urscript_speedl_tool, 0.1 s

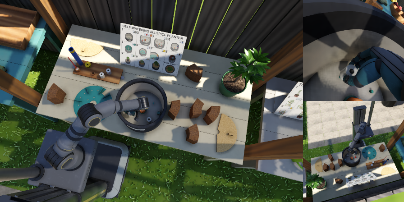R -135 1304 299, 8 97 -23, -90 17 40, 24, tips 13 21 104, 18 57 105, 3 57 105. Base. Camera 1395, 0 96 28, 100 0 0

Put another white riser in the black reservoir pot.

speedl(in_tool([-0.004, 0.004, 0.007, 0.00, 0.00, 0.00]), a=5)
rq_move(227)
set_thumb([0.000, 0.000, 0.000])
set_index([0.000, 0.000, 0.000])
set_middle([0.000, 0.000, 0.000])
set_base([0.000, 0.000, 0.00])
